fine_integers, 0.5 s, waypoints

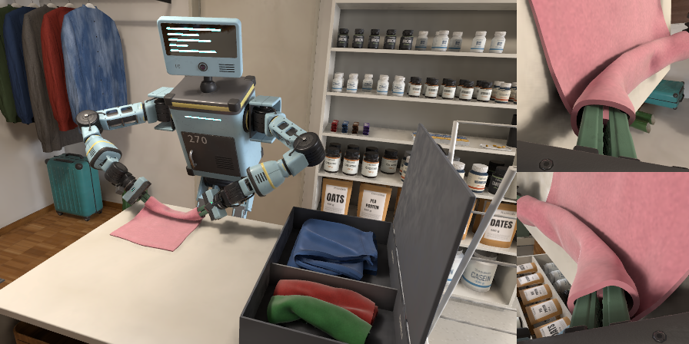R 385 -108 838, -7 79 -61, 42 -53 -74, 3. L 389 89 841, -5 -79 -61, -39 -55 74, 3. Base. Camera 1450 672 1467, -89 -28 -35, -32 95 4
38517,-10759,83808,-21653,-5185,-1661,299,38941,8918,84053,21784,-4629,1666,296,0,0,0

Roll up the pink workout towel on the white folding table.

39516,-10808,83773,-21972,-1794,448,0,39968,8993,84059,22045,-1389,-368,57,-1,-2,-1
